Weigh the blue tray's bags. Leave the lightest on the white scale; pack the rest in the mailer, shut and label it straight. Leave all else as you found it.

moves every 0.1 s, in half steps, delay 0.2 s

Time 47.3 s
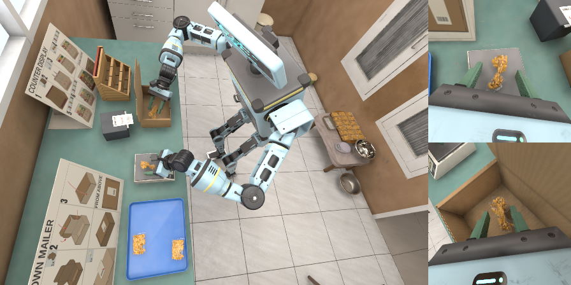C560 R467739416474571435407500537045e494689527 L471735338431571514520500598072e579705300

R504472511 L500480500
R508450519 L500462500
R511432524e513462529 L500450500
R510432526 L500450500
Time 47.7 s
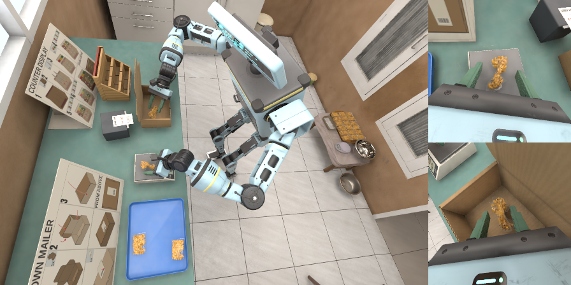C560 R467737417474571435407500537045e494687529 L471734338431571514520500598072e579704300

R509446520 L500462500
R506466512 L499476502
R502486504
L500498500
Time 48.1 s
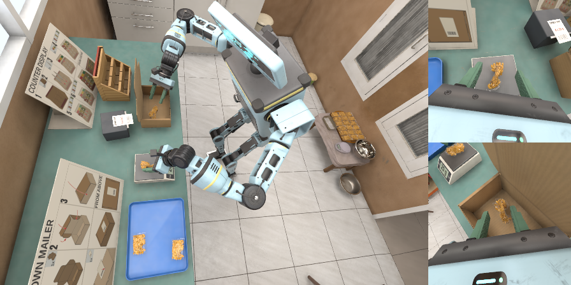C560 R469723422474571435407500537045e497681534 L471723338431571514520500598072e578700299

R500500500
hold
hold
L498502499
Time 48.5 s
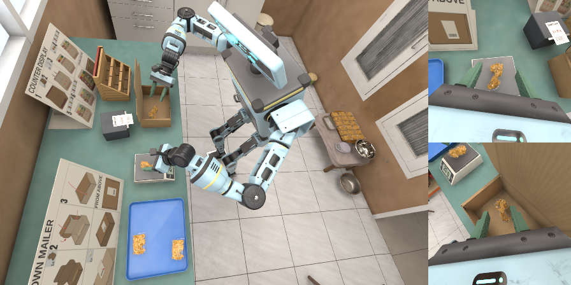C560 R469721423474571435407500537045e498680535 L471722338431571514520500598072e577699299

L498516499
L497530497
L497542497
L497546500
L497542500
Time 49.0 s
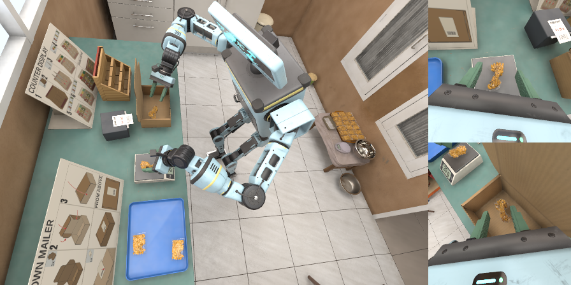C560 R469721423474571435407500537045e498680535 L470725338431571514520500598072e578701300

L498534499500500500460
L500520500500500500460
L502508501500500500460
L500502500500500500460
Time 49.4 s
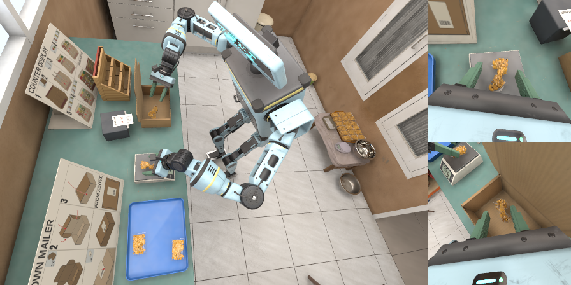C560 R469721423474571435407500537045e498680535 L470734338431571514520500598070e578705301

L500500500500500500467
L500500500
hold
hold
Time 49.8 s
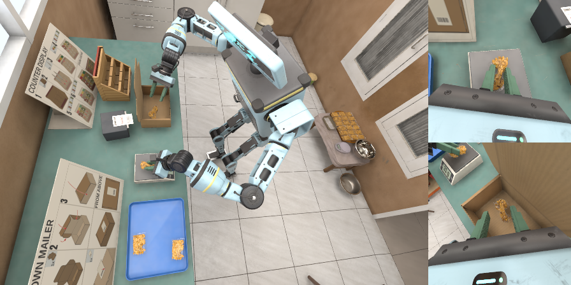C560 R469721423474571435407500537045e498680535 L470735338431571514520500598013e579705301

hold
hold
L500478503
L498454509500502500500
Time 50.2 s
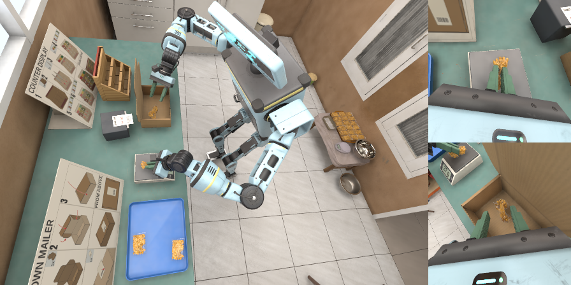C560 R469721423474571435407500537045e498680535 L470735338431571514520500598007e579705301

L494446533499508502500e479474501
L490456564500516500500
L484488590500524500500
L479520602500528500500
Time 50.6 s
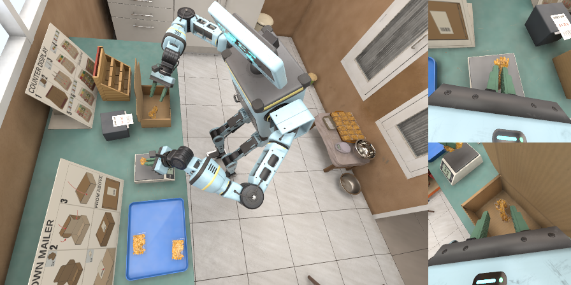C560 R469721423474571435407500537045e498680535 L469727341431571516522500598007e576702301

L480538607500530500500
L482542604500528500500
L487550582502522501500
L490558556502516501500
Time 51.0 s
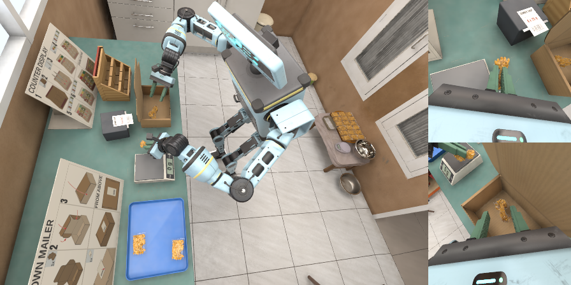C560 R469721423474571435407500537045e498680535 L465729362436571529541500591007e566704308

L496556527500508500500
L500548510
L500528500
hold
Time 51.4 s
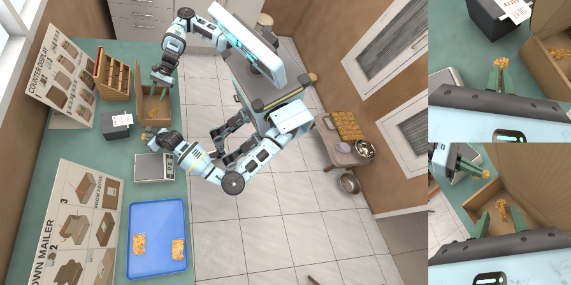C560 R469721423474571435407500537045e498680535 L463741375440571537552500585007e562709315

hold
hold
hold
L501500498500500500540
L501500498500500500540
